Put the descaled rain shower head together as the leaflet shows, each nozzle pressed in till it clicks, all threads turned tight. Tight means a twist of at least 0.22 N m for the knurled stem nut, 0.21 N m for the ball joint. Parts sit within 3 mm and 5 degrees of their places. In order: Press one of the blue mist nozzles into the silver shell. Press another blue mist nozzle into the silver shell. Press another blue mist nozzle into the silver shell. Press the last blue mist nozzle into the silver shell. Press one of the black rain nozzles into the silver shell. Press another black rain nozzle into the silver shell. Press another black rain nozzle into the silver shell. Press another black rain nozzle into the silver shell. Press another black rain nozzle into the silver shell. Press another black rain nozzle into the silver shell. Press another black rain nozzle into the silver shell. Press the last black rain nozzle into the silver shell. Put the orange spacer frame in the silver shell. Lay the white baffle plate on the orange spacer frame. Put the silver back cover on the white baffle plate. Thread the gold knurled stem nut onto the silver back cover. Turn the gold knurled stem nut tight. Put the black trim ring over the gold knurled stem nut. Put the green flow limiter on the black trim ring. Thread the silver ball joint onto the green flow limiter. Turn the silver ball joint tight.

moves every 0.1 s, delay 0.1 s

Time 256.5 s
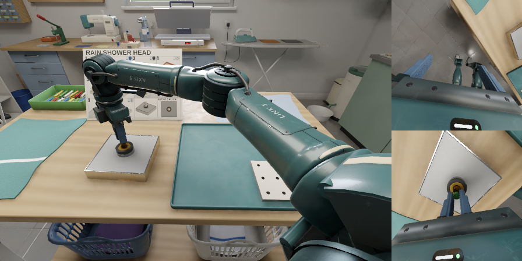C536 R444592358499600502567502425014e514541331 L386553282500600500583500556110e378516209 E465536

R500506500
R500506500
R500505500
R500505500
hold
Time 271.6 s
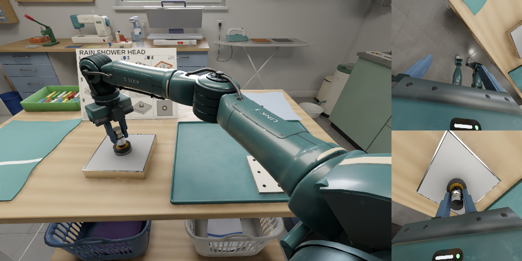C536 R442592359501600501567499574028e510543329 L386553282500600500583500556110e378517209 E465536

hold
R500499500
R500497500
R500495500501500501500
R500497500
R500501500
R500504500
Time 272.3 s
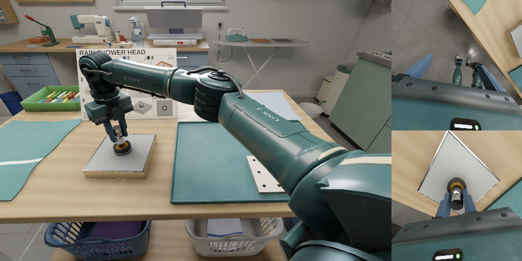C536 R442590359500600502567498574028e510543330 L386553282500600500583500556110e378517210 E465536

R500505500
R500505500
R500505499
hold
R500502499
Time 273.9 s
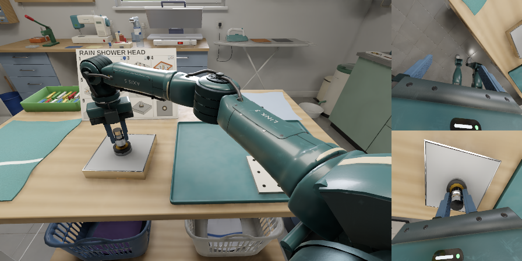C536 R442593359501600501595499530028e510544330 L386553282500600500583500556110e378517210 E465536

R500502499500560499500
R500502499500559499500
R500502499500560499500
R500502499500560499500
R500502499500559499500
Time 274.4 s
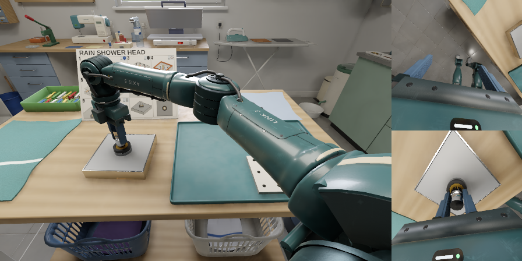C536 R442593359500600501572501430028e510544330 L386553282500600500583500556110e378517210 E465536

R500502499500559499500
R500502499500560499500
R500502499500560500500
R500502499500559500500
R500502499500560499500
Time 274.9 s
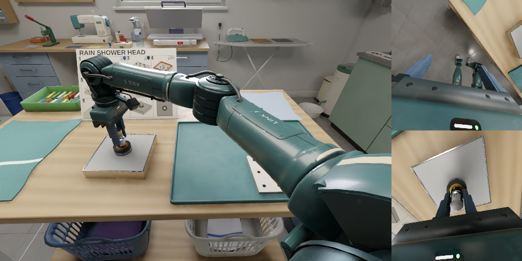C536 R442593359501600502474502403028e510545330 L386553282500600500583500556110e378517210 E465536

R500502499500560499500
R500502499500559499500
R500502499500559499500
R500502499500560499500
R500502499500560499500
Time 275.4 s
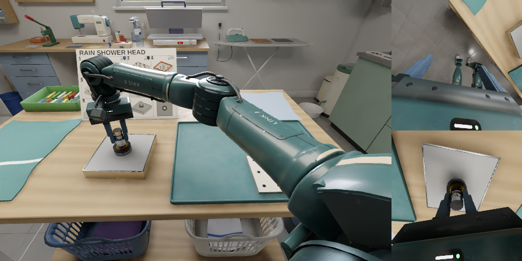C536 R442593359501600501403501476028e509545329 L386553282500600500583500556110e378517210 E465536

R500502499500559499500
R500502499500559499500
R500502499500559499500
R500502499499560499500
R500502499499559499500e498507498
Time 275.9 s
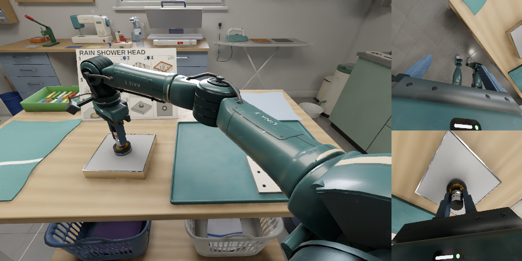C536 R442593359500600502432499574028e510546330 L386553282500600500583500556110e378517210 E465536

R500502499499555499510
R500502499499536499500
hold
R501500500500503500500
R501499500500496500500
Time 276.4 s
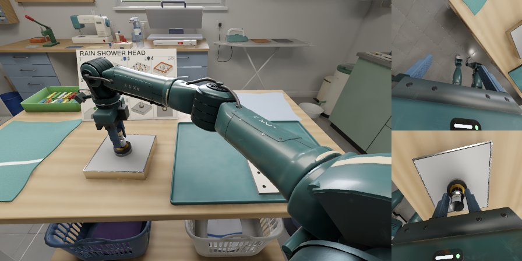C536 R442594359501600501500499600038e509548329 L386553282500600500583500556110e378517209 E465536

R500499500500476500500
R499498500500454500500
R499499500499442501500
R500499500499440501500
R501500501500440500500
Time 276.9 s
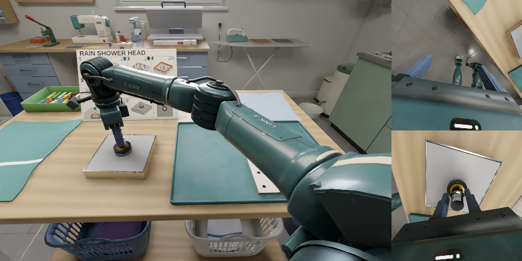C536 R442593359501600501449500586038e509548329 L386553282500600500583500556110e378517209 E465536

R500500500500439500500
R500500500500439501500
R500500500500440501500
R500500501500441500500
R500500500500440500500
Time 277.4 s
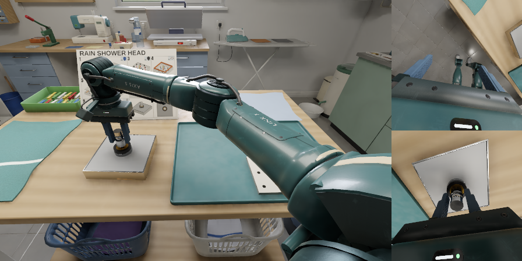C536 R442594359501600501400501496038e510547329 L386553282500600500583500556110e378517209 E465536

R500500500500440501500
R500500500499441501500
R500500500499441500500
R500500500500440500500
R500500500500440501500
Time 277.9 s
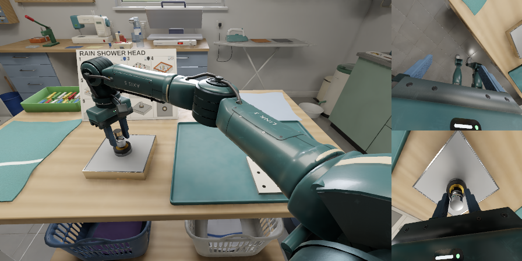C536 R442594359501600501456501410038e509546329 L386553282500600500583500556110e378517209 E465536

R500500500500440501500
R500500500500440500500
R500500500500439500500
R500500500499440500500
R500500500499440500500
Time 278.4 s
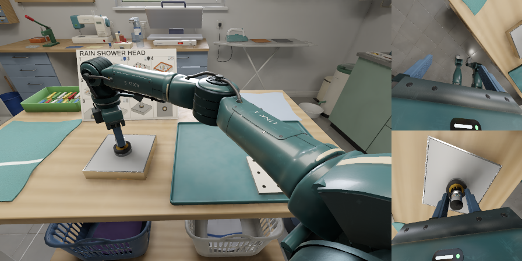C536 R442594359501600501558501418038e510545329 L386553282500600500583500556110e378517209 E465536

R500500500500440501500
R500500500500440501500
R500500500500440500500
R499499500500440500500
R500499500499440500500
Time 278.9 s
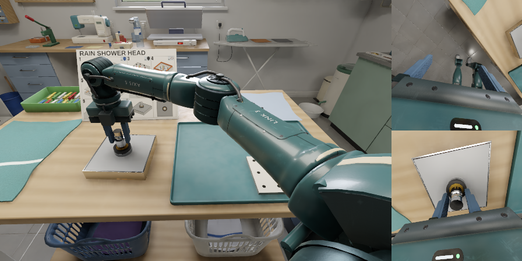C536 R442594359501600501599499512038e510544330 L386553282500600500583500556110e378517209 E465536

R500500500499444500462
R500501500500464500500
R500500500500485500500
hold
R500500500
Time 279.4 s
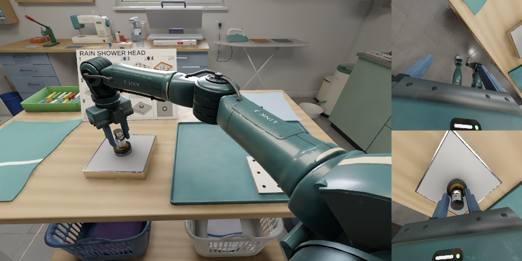C536 R442594359501600501564498577038e509544329 L386553282500600500583500556110e378517209 E465536

hold
hold
hold
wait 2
R500501499500524500500
R499501499501548500500
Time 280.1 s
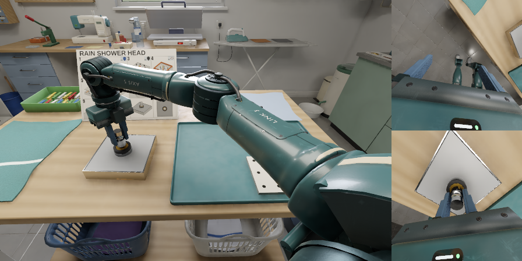C536 R442593359501600501566499575028e509544329 L386553282500600500583500556110e378517209 E465536

R499501499501559500500
R500501500500560500500
R500501500500561500500
R500501500500561500500
R500501499500560500500
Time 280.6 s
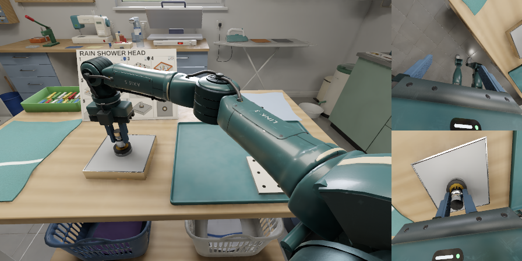C536 R442593359501600501598500479028e510544330 L386553282500600500583500556110e378517209 E465536

R500501499500560499500
R500501499500560499500
R500501499500560500500
R500501499500560500500
R500501499500560499500e499504499
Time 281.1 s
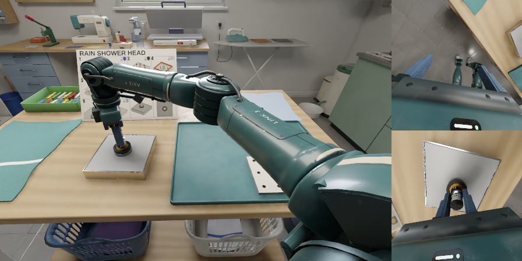C536 R442594359500600501529501404028e510545330 L386553282500600500583500556110e378517209 E465536

R500501499500561499500
R500501499500560500500
R500501499500560500500
R500501499500560500500
R500501499500560499500
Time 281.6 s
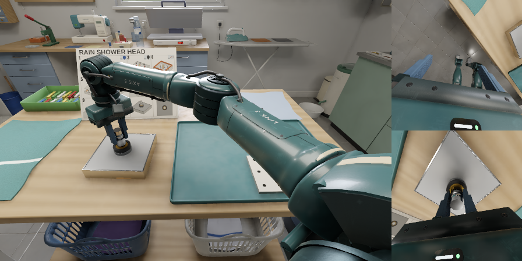C536 R442592359500600502429501430028e510545330 L386552282500600500583500556110e378516210 E465536

R500501499500560499500
R500501499500560499500
R500501499500560499500
R500501499500561499500
R500501499500560499500
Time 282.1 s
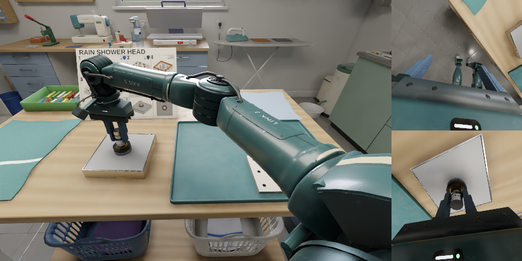C536 R442593359500600501404500529028e509545329 L386552282500600500583500556110e378516210 E465536

R500501499500561499500
R500501499499561500500
R500501499499560500500e500507499
R500501499499556500510
R500501499500536499500
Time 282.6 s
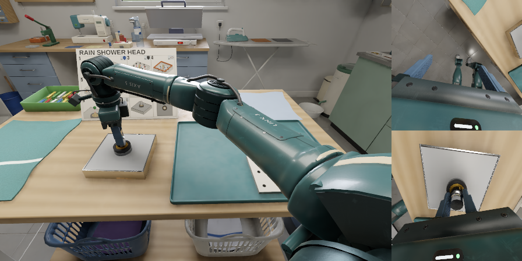C536 R442593359500600502480499598028e510547329 L386553282500600500583500556110e378517210 E465536

R500501500500515499500
hold
R500500500500496500500
R500499500500476501500
R500499500499454501500
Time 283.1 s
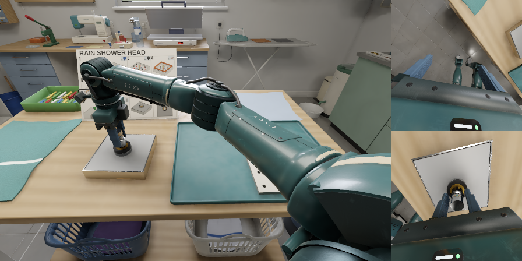C536 R442594359501600502497499600038e509548329 L386553282500600500583500556110e378517209 E465536

R500500501499442500500
R500500500500440500500
R500500500500440501500
R500500500500440501500
R500500500500440500500
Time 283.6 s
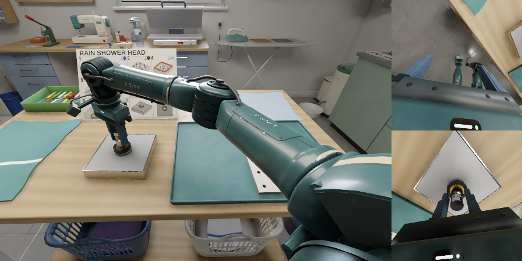C536 R442594359500600501413500549038e509547329 L386553282500600500583500556110e378517210 E465536

R500499500500440500500
R500499500500440500500
R500500500500440501500
R500501500500440501500
R500500500500440501500
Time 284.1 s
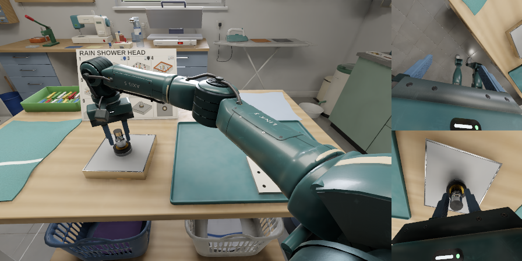C536 R442594359501600501415501447038e509546329 L386553282500600500583500556110e378517210 E465536

R500500500500440500500
R500500500500441500500
R500500500500441500500
R500500500500440500500
R500500500499440500500
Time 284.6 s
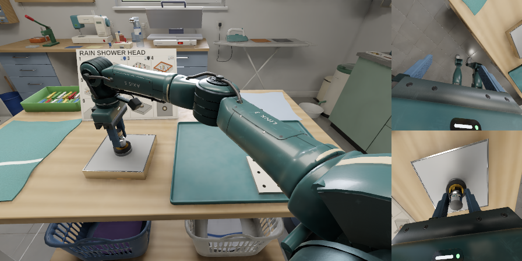C536 R442594359501600502506501400038e510545330 L386553282500600500583500556110e378517209 E465536

R500500500499440500500
R500500500500440501500
R500500500500440501500
R500500501500439500500
R499500500500440500500
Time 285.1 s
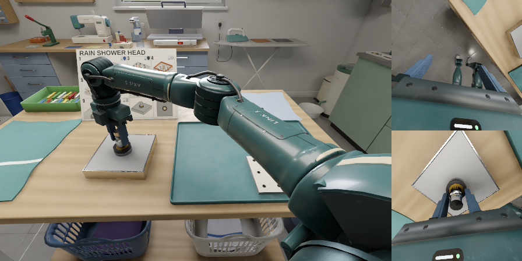C536 R442594359501600501590500457038e510545330 L386553282500600500583500556110e378517209 E465536

R500500500500440500500
R500500500500440500500
R500500500499440500500
R500500500499445500462
R500500500500464500500
